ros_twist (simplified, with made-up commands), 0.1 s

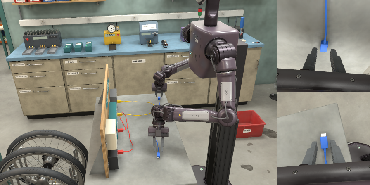R 251 -356 40, -10 -42 -90, -97 23 0, 29. L 399 255 41, 10 41 -90, -97 24 0, 29. Base. Camera 654 1340 974, -13 -88 -46, -99 16 -3

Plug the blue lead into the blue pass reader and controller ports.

right_twist: {linear: {x: 0.002, y: -0.002, z: -0.066}, angular: {x: 0.00, y: 0.00, z: 0.00}}
right_gripper: {position: 0.029}
left_twist: {linear: {x: 0.004, y: -0.004, z: -0.060}, angular: {x: 0.00, y: 0.00, z: 0.00}}
left_gripper: {position: 0.029}
cmd_vel: {linear: {x: 0.000, y: 0.000}, angular: {z: 0.00}}
